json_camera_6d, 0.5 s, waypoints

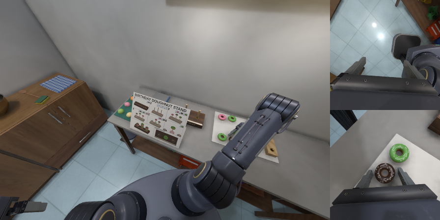R 472 203 750, -47 70 54, -34 -71 62, 73. L -432 306 322, 0 66 75, 96 -20 17, 110. Base. Camera 1531, 0 -66 -75
{"right": {"position": [0.472, 0.203, 0.750], "rotation": [-0.812, -0.104, -0.574, -0.344, -0.709, 0.616], "gripper": 0.073}, "left": {"position": [-0.432, 0.306, 0.322], "rotation": [-0.264, -0.727, 0.634, 0.965, -0.199, 0.174], "gripper": 0.110}, "base": [0.000, 0.000, 0.000]}

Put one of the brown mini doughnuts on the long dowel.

{"right": {"position": [0.471, 0.205, 0.752], "rotation": [-0.815, -0.109, -0.569, -0.336, -0.711, 0.617], "gripper": 0.051}, "left": {"position": [-0.432, 0.307, 0.322], "rotation": [-0.264, -0.727, 0.634, 0.965, -0.199, 0.174], "gripper": 0.110}, "base": [0.000, 0.000, 0.000]}
